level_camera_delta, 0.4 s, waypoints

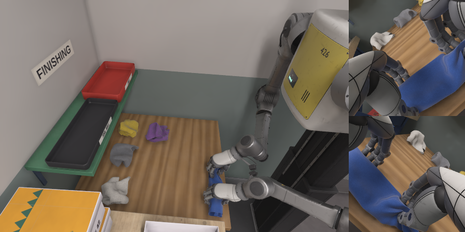R 235 854 543, -10 100 1, -99 -10 -10, 12, tips 16 35 135, 25 65 136, 6 61 135, -11 56 131. L 220 857 415, -11 99 1, 96 10 -25, 51, tips 13 -17 134, 25 -84 136, 6 -83 135, -11 -81 131. Base. Camera 885, 3 66 75, 100 -4 0

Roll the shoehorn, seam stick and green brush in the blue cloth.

R499503500499500490488t502515495i499492497m500496498r500500500 L499505500499501489485t501487498i500508499m500504500r500501500 B500500500
